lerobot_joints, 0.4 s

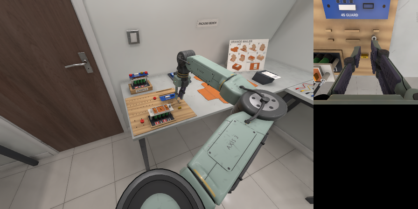R joints 54 105 -89 85 -75 93 7, 782 -98 75, -1 1 -100, 42 -91 -1, 21. Torso joints 591. Base. Head 4 44. Camera 238 6 518, 72 5 -70, 7 -100 0
{"j1.pos": 53.5, "j2.pos": 104.8, "j3.pos": -88.7, "j4.pos": 84.6, "j5.pos": -74.7, "j6.pos": 93.0, "j7.pos": 6.6, "grip.pos": 17, "t1.pos": 590.9, "forward.pos": 0.0, "left.pos": 0.0, "turn_left.pos": 0.0, "pan.pos": 4.3, "tilt.pos": 44.1}

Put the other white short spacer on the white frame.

{"j1.pos": 51.7, "j2.pos": 103.0, "j3.pos": -90.7, "j4.pos": 80.4, "j5.pos": -76.8, "j6.pos": 91.6, "j7.pos": 3.7, "grip.pos": 17, "t1.pos": 590.9, "forward.pos": 0.0, "left.pos": 0.1, "turn_left.pos": 0.0, "pan.pos": 4.1, "tilt.pos": 44.1}
